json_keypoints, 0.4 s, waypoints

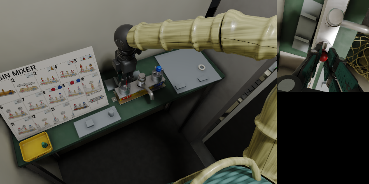R 636 6 141, 0 0 -100, -98 -20 0, 16. Base. Camera 147 155 832, 50 -22 -84, -29 -95 8
{"arm": {"points": [636.0, 5.9, 261.2, 653.7, 9.7, 141.2, 618.6, 2.5, 141.1]}, "base": [0.0, 0.0, 0.000]}

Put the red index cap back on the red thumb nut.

{"arm": {"points": [636.2, 5.7, 263.0, 660.8, 10.8, 143.0, 611.7, 1.1, 142.9]}}
